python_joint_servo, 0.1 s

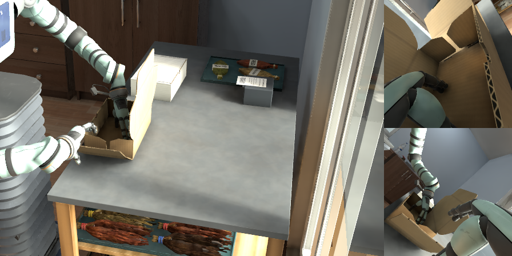R joints 17 38 -9 100 129 -81 -47, 428 -165 150, 10 59 -80, 13 79 59, 81, tips 13 -10 103, 18 89 104, 3 89 105. L joints 25 44 -41 104 66 -58 5, 432 145 13, 2 -2 -100, -60 80 -3, 81, tips 14 8 102, 18 -89 104, 3 -90 105. Torso joints 254. Base. Camera 942 -1353 982, -15 84 -51, 98 20 4
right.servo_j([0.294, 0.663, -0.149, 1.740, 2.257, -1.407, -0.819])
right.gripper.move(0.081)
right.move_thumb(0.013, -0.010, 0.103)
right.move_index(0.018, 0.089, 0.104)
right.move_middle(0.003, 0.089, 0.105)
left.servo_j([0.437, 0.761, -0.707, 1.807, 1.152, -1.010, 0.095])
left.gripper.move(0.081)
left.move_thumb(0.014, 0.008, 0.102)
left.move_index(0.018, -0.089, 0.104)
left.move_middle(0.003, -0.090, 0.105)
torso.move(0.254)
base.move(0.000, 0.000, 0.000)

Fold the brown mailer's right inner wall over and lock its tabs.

right.servo_j([0.288, 0.589, -0.149, 1.584, 2.311, -1.460, -0.970])
right.move_index(0.018, 0.090, 0.104)
right.move_middle(0.003, 0.090, 0.106)
left.servo_j([0.443, 0.756, -0.720, 1.784, 1.158, -1.026, 0.095])
left.gripper.move(0.069)
left.move_thumb(0.013, 0.006, 0.102)
left.move_index(0.017, -0.089, 0.105)
left.move_middle(0.004, -0.073, 0.107)
